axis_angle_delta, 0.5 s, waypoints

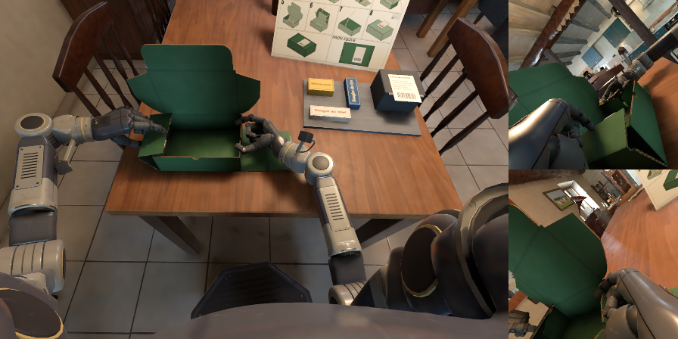R 501 -29 830, 17 98 -10, 99 -17 1, 45, tips 17 4 116, 15 86 120, 6 44 74, -10 40 66, -21 39 60. L 523 197 830, 12 -62 -77, -7 77 -63, 39, tips 15 -10 124, 15 -84 126, 6 -44 74, -10 -40 66, -21 -39 60. Base. Head -9 60. Camera 94 -9 1339, 49 -8 -87, -16 -99 0

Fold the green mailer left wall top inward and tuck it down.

right position: -0.2 0.3 -1.5; rotation: -0.45 0.73 0.51 0.5; gripper: 5.2; thumb: -1.8 -0.4 -0.2; index: -0.5 0.4 -0.2; middle: 0.0 0.0 0.0; ring: 0.0 0.0 0.0; little: 0.0 0.0 0.0
left position: -0.3 -2.3 0.3; rotation: 0.99 0.07 -0.11 4.6; gripper: 1.7; thumb: 0.1 -1.2 -0.1; index: 0.1 1.0 -0.1; middle: 0.0 0.0 -0.4; ring: 0.0 0.0 -0.3; little: 0.0 0.0 -0.3
base: 0.0 0.0 0.0
